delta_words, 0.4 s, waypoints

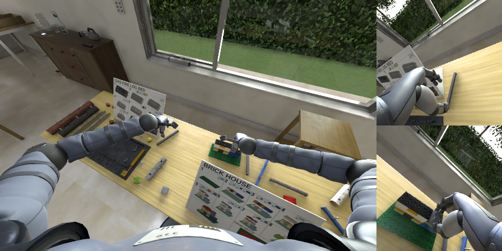R 268 666 377, 0 100 2, 36 -2 93, 25, tips 14 26 124, 24 65 125, 7 66 125, -10 43 56, -22 42 51. L -131 598 438, 0 100 0, -11 0 -99, 54, tips 15 -12 124, 24 -81 126, 6 -81 125, -10 -40 66, -21 -39 60. Base. Head 0 52. Camera 767, 0 78 62, 100 0 0

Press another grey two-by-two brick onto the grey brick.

R right 1 up 9 near 2 tipaway 1 cw 5 tipright 1 close 15t506542481i497480493m498480491r500500500l500500500 L right 0 open 1t500500500i500499500m500500500r500500499l501499500 B500500500
